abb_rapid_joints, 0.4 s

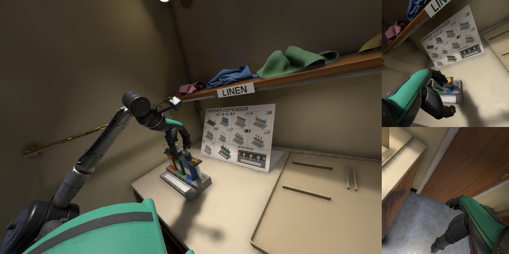R joints 37 54 -10 144 47 -101 46, 448 -217 94, 0 0 -100, 100 1 0, 96, tips 15 -12 123, 21 106 124, 4 106 125, -13 107 122, -28 104 102. L joints 119 130 -61 129 85 -95 35, 279 535 240, -1 0 -100, -75 -67 0, 60, tips 14 -9 124, 24 -84 125, 6 -84 125, -10 -40 66, -21 -39 60. Torso joints 123. Base. Head 67 9. Camera 175 85 440, 32 91 -27, 88 -39 -27
T_ROB_R: MoveAbsJ [36.6,54.1,-9.8,143.7,46.6,-101.2,46.2], vmax, fine, tool0;
T_ROB_R: g_MoveTo 96.0;
T_ROB_R: Set_thumb [15.0,-12.0,123.1];
T_ROB_R: Set_index [21.1,105.6,124.2];
T_ROB_R: Set_middle [4.0,106.3,125.3];
T_ROB_R: Set_ring [-12.5,106.7,121.6];
T_ROB_R: Set_little [-28.1,104.4,102.2];
T_ROB_L: MoveAbsJ [118.8,130.4,-61.0,128.8,84.8,-95.4,35.4], vmax, fine, tool0;
T_ROB_L: g_MoveTo 59.7;
T_ROB_L: Set_thumb [14.5,-9.4,124.2];
T_ROB_L: Set_index [23.6,-84.1,125.0];
T_ROB_L: Set_middle [6.0,-84.0,125.0];
T_ROB_L: Set_ring [-9.8,-40.4,66.1];
T_ROB_L: Set_little [-21.5,-38.8,59.6];
Set_torso [123.4];
Set_base [0.0,0.0,0.0];
Set_head [67.0,9.5];

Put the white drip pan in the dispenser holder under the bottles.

T_ROB_R: MoveAbsJ [36.6,54.1,-9.9,143.6,46.6,-101.1,46.2], vmax, fine, tool0;
T_ROB_L: MoveAbsJ [116.9,129.3,-64.1,130.8,82.0,-92.4,41.0], vmax, fine, tool0;
T_ROB_L: Set_index [23.6,-84.3,125.0];
T_ROB_L: Set_middle [5.9,-84.2,125.0];
T_ROB_L: Set_ring [-9.9,-40.6,65.8];
T_ROB_L: Set_little [-21.1,-39.3,59.3];
Set_base [0.0,0.1,0.0];
Set_head [66.9,9.5];
